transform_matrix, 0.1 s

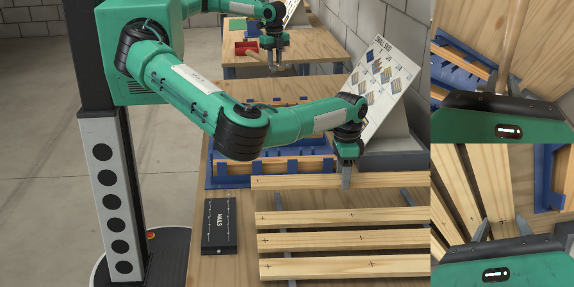R 599 -307 83, -1 -1 -100, 2 100 -1, 58. L 477 400 196, 0 0 -100, 91 41 0, 24. Base. Camera 320 -1393 749, -5 89 -45, 100 3 -6
right matrix: -1.000 0.022 -0.011 0.599 0.022 1.000 -0.008 -0.307 0.011 -0.008 -1.000 0.083; gripper: 0.058
left matrix: -0.408 0.913 0.004 0.477 0.913 0.408 0.004 0.400 0.002 0.005 -1.000 0.196; gripper: 0.024
base: 0.000 0.000 0.000

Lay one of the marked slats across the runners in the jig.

right matrix: -0.991 0.135 -0.013 0.564 0.135 0.991 -0.007 -0.289 0.012 -0.009 -1.000 0.108; gripper: 0.048
left matrix: -0.408 0.913 0.005 0.476 0.913 0.408 0.003 0.400 0.001 0.006 -1.000 0.198; gripper: 0.000
